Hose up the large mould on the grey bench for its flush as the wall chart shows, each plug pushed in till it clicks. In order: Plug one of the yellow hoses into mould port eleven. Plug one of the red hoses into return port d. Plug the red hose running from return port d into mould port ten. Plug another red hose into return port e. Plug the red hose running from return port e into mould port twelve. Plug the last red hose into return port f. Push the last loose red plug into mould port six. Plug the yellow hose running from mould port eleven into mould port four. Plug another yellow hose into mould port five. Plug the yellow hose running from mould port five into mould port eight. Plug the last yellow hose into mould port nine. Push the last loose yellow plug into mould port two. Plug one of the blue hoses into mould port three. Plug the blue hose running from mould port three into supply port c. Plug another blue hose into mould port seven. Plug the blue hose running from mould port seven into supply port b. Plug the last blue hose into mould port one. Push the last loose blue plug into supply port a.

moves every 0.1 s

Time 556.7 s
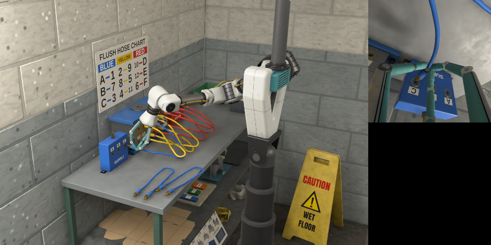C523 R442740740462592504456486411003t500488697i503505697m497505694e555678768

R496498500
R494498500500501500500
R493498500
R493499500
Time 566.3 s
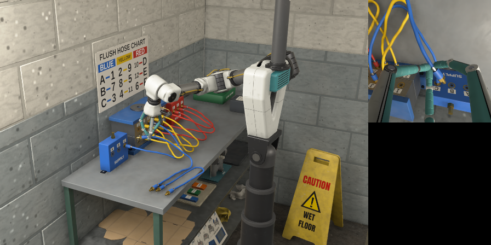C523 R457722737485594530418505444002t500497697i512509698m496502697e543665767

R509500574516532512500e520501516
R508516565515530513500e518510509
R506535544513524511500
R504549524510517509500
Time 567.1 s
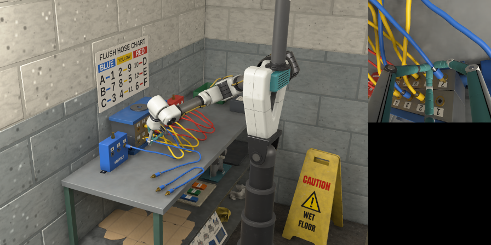C523 R460742766488582556401497484002t500497697i512509698m496502697e550674767

R493524511t500522490i468479484m530483484
R490516510
R491508507
Rm530483483
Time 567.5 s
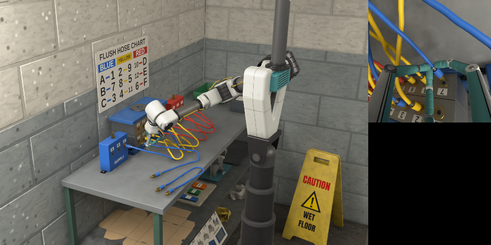C523 R458747769488582556401497485003t500497697i513509698m496502698e549676765

hold
hold
hold
hold
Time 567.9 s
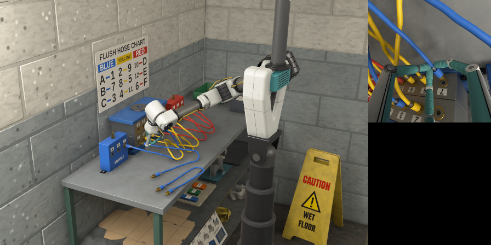C523 R457748770488582556401496484003t500497697i513509698m496502698e549676765

R499497501
R497496503e499494503
R496495505
R495495505
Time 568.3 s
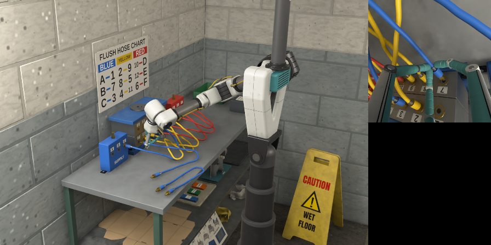C523 R457747771488582556401496484003t500497697i513509698m496502698e549675766

R496497505
R496499504
R496500504
R496501503
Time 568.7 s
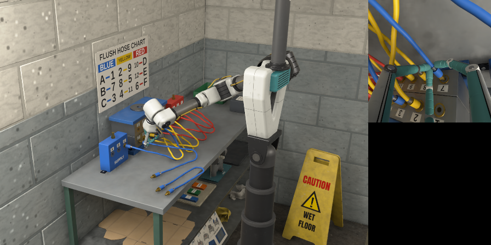C523 R455747772488582556401496485003t500497697i513509698m496502698e548674766

R496501502
R496500501
R496500500500501501500
R494499499501503502500t500524489i465478482m532482481
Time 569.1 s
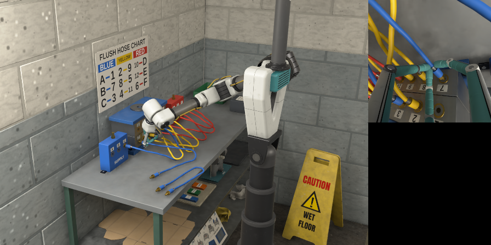C523 R454747773488582556401496485003t500496697i513508698m496501697e547674765

R493499498501504502500t500528486i460476478m536480477
R492499498501505502500t500532484i456474475m540478474
Rt500534482i454473472m542478472
R495499499
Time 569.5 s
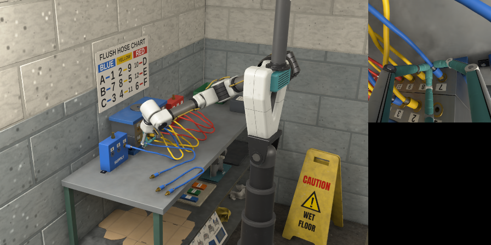C523 R453747773490582557401495490003t500495697i513508698m496500697e545674763

hold
hold
hold
hold
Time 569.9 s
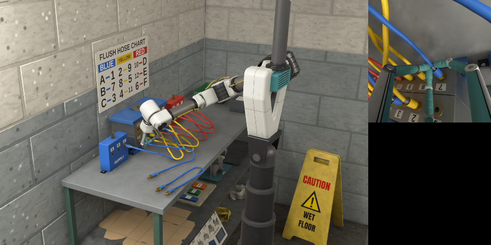C523 R453747773490582557401495490003t500496697i513508698m496500697e545674763

hold
hold
hold
hold
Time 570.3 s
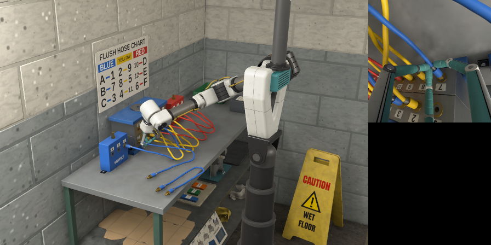C523 R453747773490582557401495490003t500496697i513508698m496500697e545674763

hold
hold
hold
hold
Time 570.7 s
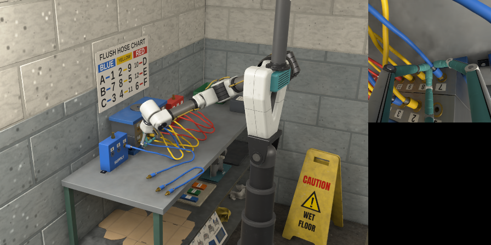C523 R453747773490582557401495490003t500496697i513508698m496500697e545674763

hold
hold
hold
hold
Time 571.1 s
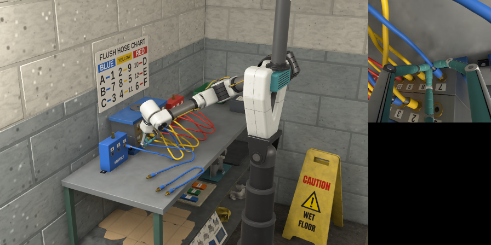C523 R453747773490582557401495490003t500496697i513508698m496500697e545674763

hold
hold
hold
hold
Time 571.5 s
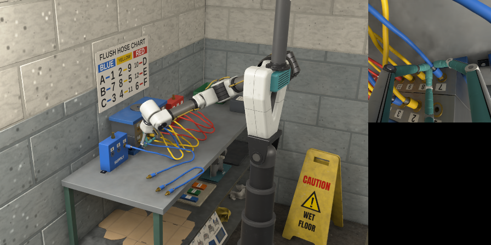C523 R453747773490582557401495490003t500496697i513508698m496500697e545674763

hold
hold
R496498499
R495497499
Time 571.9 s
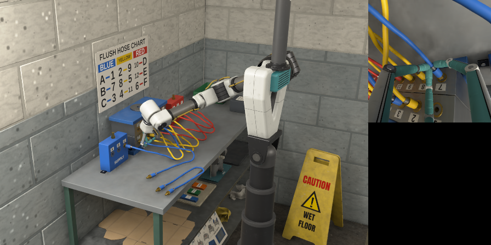C523 R452747773490582557401495490003t500495697i513508698m496500697e545674762

R493497500
R491497501
R488497502
R487496503
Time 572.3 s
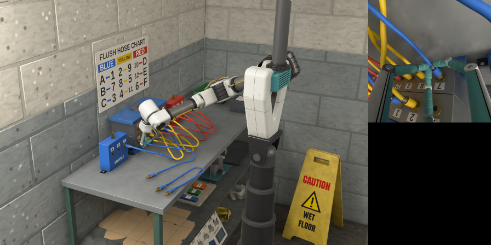C523 R451747773490582557401495490004t500493697i513505698m497498697e543674762

R486496503
R485496504
Ri454478473
Rm541482474
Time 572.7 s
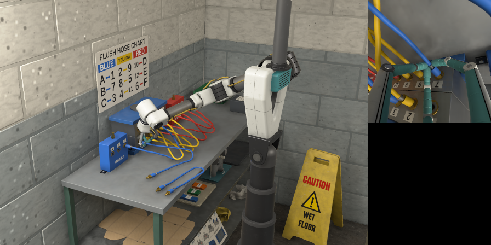C523 R450747774491582557401496490006t500491698i513502698m497495696e542674760

R491496502
hold
hold
R496497500t500534484i459482477m535486479
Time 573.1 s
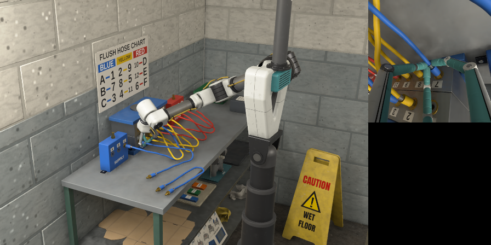C523 R449747774491582556401495490007t500490698i513502698m497494696e541674760

R501498498t500512494i480495491m511499494
R503499497t500484500i507510500m483516502
R504498497t500475502i517515502m472522504
R505496495t500471503i520516502m473522505
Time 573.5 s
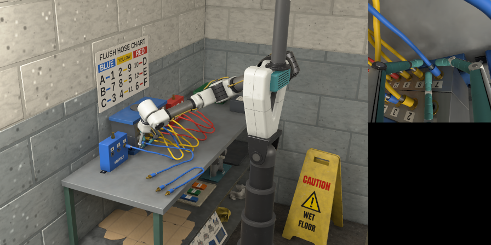C523 R450747773489582557401494490040t500471699i523513699m478511698e543674761

R506492493t500485502m481515503
R508484489t500497500i504503500m495505500
R509475486t500503500i499499500m498502500e502492508
R510465485499498498500m501499500
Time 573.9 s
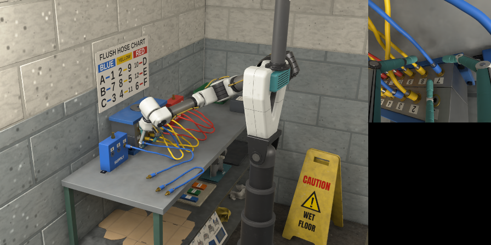C523 R452742770489582557401494490060t500464700i532518699m468519699e544674763

R509456486498495496500m501499500
R506445490497489493500
R504438494496484491500
R503437493494477488500
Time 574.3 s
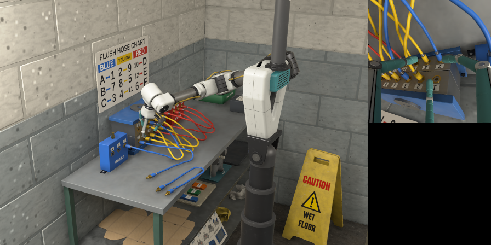C523 R454725767488584552403500477059t500465700i531518699m469518700e545667768

R505442488492472486500e503462521
R507458479491466484500
R508474473490463484500
R509491466490461486500
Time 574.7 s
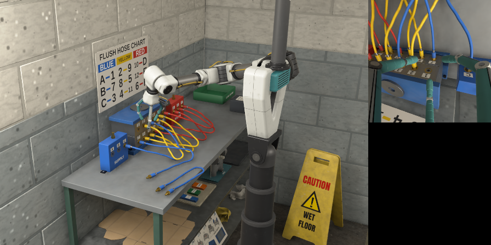C523 R456713760486591538419512443058t500465700i531518699m469518700e546657774

R510501463490460488500
R511509460491459489500
R511513459491459491500
R511516459491458493500
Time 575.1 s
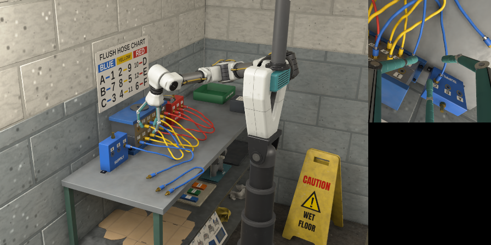C523 R459717747483596522454512412058t500465700i531518699m469518700e549655776

R511517458491458495500
R512517458491457497500
R512517458492457499500
R511517459492457501500
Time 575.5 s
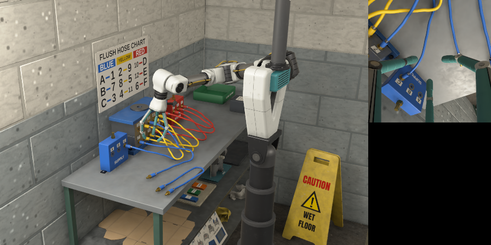C523 R461722734481598506494505400058t500465700i531518699m469518700e553657778

R511518459492457502500e512505505
R511519460493458504500
R511522460493458506500
R510529463493459508500
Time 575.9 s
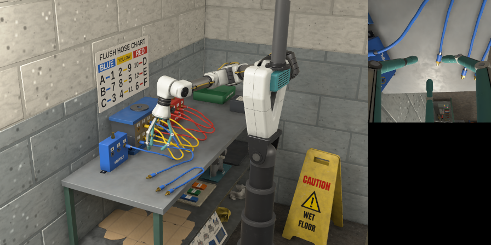C523 R465729719478597486545498411058t500465700i531518699m469518700e556659779

R509536468494462509500
R506540479495471508500
R503537489496480507500
R502527495498489504500
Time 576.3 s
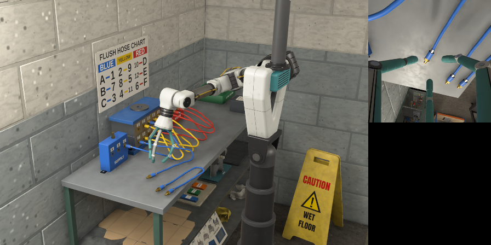C523 R466741712477594474571498430058t500465700i531518699m469518700e560665778

hold
hold
hold
hold
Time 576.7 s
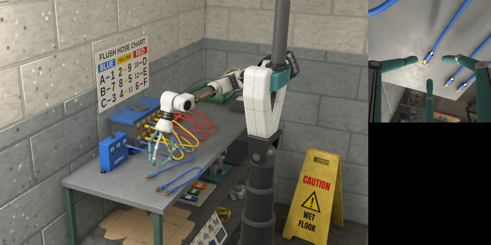C523 R466744711476593473573499432058t500465700i531518699m469518700e561667778

hold
R500504498t500506500i496498500m504497500
R501510497
R501518497499500500500t500506500i496498500m504497500
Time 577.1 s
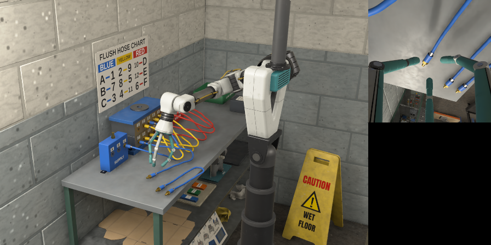C523 R466745711476593473573499432051t500470700i528516699m471516700e561668778

R501524497t500506500i496498500m505498500
R500527498499501501500t500506500i496498500m505498500
R499525498t500506500i496497500m505498500
R499521499t500506500i496497500m504497500
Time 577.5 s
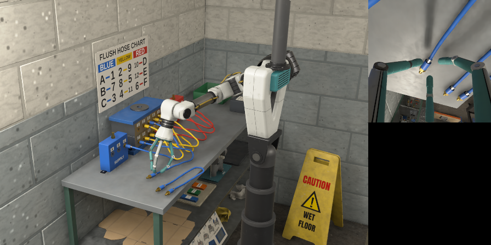C523 R466754711476593472573498431037t500478700i523513699m478513700e562672776

R500516499t500506500i496498500m504497500
R500511499t500506500i496498500m504497500
R500507499t500506500i496498500m504498500
R500505499t500506500i497498501m504498500
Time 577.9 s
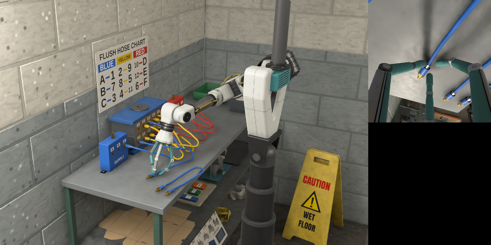C523 R466757711475593472572498431025t500484700i517511699m482510699e563674775

R499506499t500506500i498498501m504498500
R499506499t500506500i498497501m504498500
Rt500501499i499497501m500499500
Ri499497501
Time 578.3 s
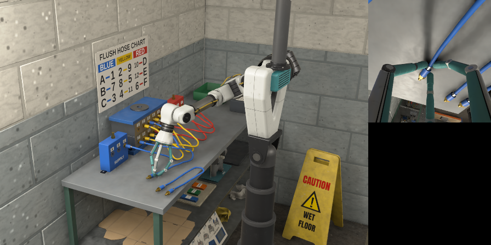C523 R466758711475593472573499431017t500488700i510508698m484511700e562674775

hold
Ri500498502
Ri500498502
Rt500501500i500498502
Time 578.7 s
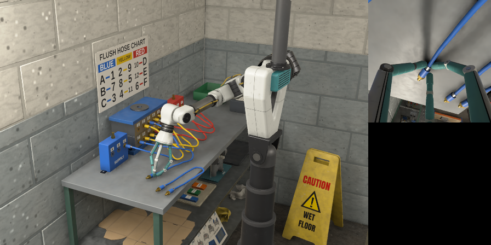C523 R466758711475593472572499431015t500487700i507506698m483510700e562674775

Ri504500502
Rt500514495i487490494m518489493
Rt500529487i470480483m536479482
R501503498t500539480i458473472m547472472
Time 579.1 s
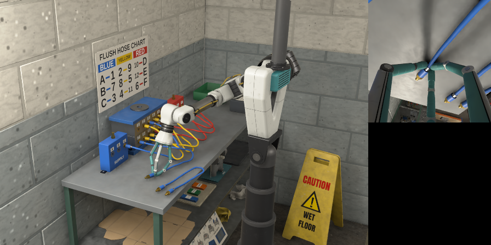C523 R465759711475593472572499431004t500489698i505506697m497506695e562674775

Rm537474476
hold
hold
R502488498500503499500
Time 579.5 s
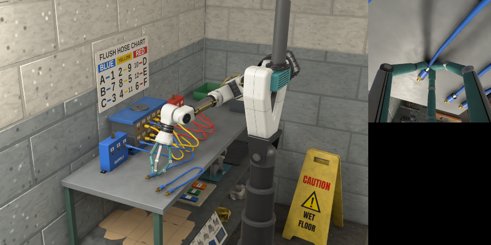C523 R465759711475593472572499431004t500489698i505505697m499507695e562674775

R502474498500506498500
R499453498500510498500t500535483i462476476m529478481
R497441499500514497500t500527489i471481484m520483489
R491439503500523497500
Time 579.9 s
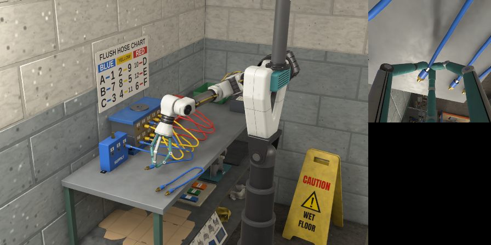C523 R465748711474593474566497425004t500489698i505505697m499507695e562671776

R483445508499532496500
R475459512499538496500
R469472514498542497500e480496491
R466484515498543498500
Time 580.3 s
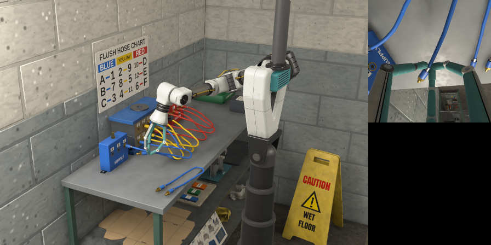C523 R457733716470594485527494404004t500489698i505505698m499507695e557667776

R464492517497544500500t500531486i467478480m524480485
R464497517497544501500t500534484i462476476m528478482
R465502517496544503500t500538481i458474472m532475478
R469511515496539503500
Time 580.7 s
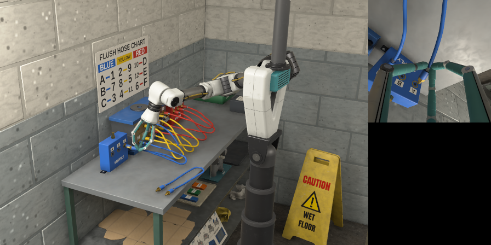C523 R445732723465594498479490403004t500490698i505505697m499507695e551670770

R474520512497533504500
R479521510498522503500t500534484i462476476m528478482
R482519508t500537481i458474472m531475478
Rt500535484i462476476m528477482
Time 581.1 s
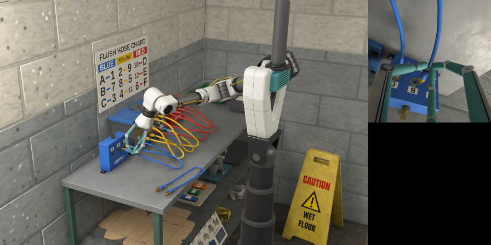C523 R438738727463593504457486411004t500490698i505505697m499507694e548675764

R493505502500502501500t500527488i470481483m520482488
Rt500527489i471481484m519483489
hold
hold
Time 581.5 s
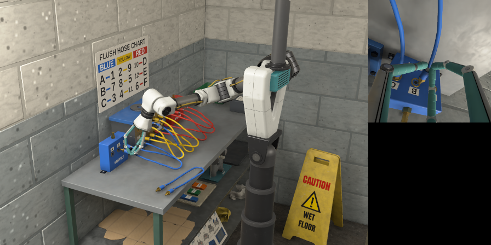C523 R436740728462592504456486411004t500489698i506505698m499507695e547676763

R499500501t500531486i466479480m524480485
R498501504t500534484i462476476m528478482
R496502506t500538481i458474472m532475478
R495502507
